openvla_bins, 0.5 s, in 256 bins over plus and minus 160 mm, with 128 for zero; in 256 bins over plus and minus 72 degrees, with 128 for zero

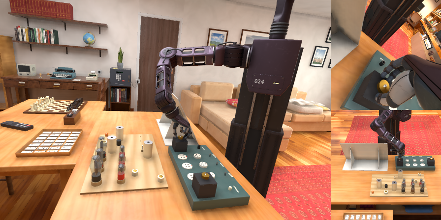R 73 124 846, -9 96 28, 99 6 11, 31, tips 10 17 104, 20 60 105, 2 60 105, -8 35 50, -18 34 45. Base. Camera 1259, 8 -96 -28

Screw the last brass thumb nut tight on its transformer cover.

128 128 127 133 73 112 64 130 132 128 128 122 128 129 122 128 128 128 131 128 127 131 128 128 128
